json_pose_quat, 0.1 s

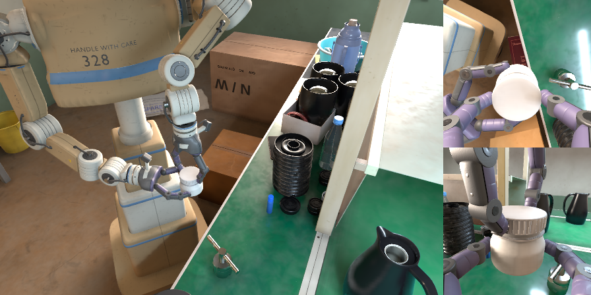R 397 95 210, 55 83 -5, 84 -55 0, 57, tips 0 -36 146, 0 37 146. L 400 100 253, 0 0 -100, 88 47 0, 52, tips 0 34 146, 0 -35 146. Camera 1020 -46 861, -72 28 -63, 38 93 -2
{"right": {"position": [0.397, 0.095, 0.210], "rotation": [0.327, -0.639, -0.343, -0.606], "gripper": 0.057, "thumb": [0.000, -0.036, 0.146], "index": [0.000, 0.037, 0.146]}, "left": {"position": [0.400, 0.100, 0.253], "rotation": [0.000, 0.514, 0.858, -0.001], "gripper": 0.052, "thumb": [0.000, 0.034, 0.146], "index": [0.000, -0.035, 0.146]}}

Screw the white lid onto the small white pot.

{"right": {"rotation": [0.328, -0.638, -0.344, -0.606], "gripper": 0.042, "thumb": [0.000, -0.006, 0.137], "index": [0.000, -0.006, 0.131]}, "left": {"position": [0.400, 0.100, 0.252], "rotation": [0.000, 0.698, 0.717, -0.001], "gripper": 0.038, "thumb": [0.000, 0.005, 0.137], "index": [0.000, 0.007, 0.131]}}
